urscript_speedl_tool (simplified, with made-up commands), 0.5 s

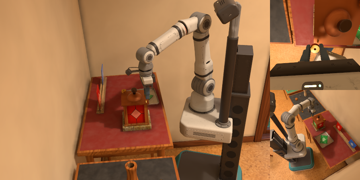R 12 776 1255, 0 100 0, -17 0 99, 26. Base. Camera 997, -3 51 86, 100 6 0

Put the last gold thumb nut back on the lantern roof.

speedl(in_tool([0.006, 0.018, 0.025, 0.00, 0.01, -0.25]), a=5)
rq_move(208)
set_base([0.000, 0.000, 0.000])
